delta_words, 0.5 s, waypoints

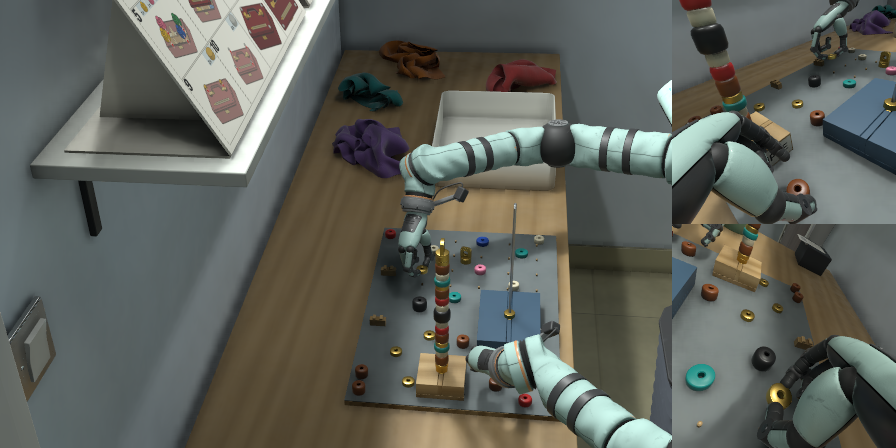R 106 1124 1572, 21 97 -14, -61 2 -79, 8, tips 15 23 91, 15 52 92, 5 37 58. L 208 1122 1279, 29 82 49, 86 0 -51, 25, tips 13 -13 104, 13 -65 105, 5 -37 62. Base. Camera 1176, -3 54 84, 100 5 0

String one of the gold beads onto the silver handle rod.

R right 50 up 100 near 40 tipaway 1 cw 19 tipright 1 close 8t500503498i501495497m500500496 L right 0 tipaway 0 close 1t500501500i500501500m500500500 B500500500
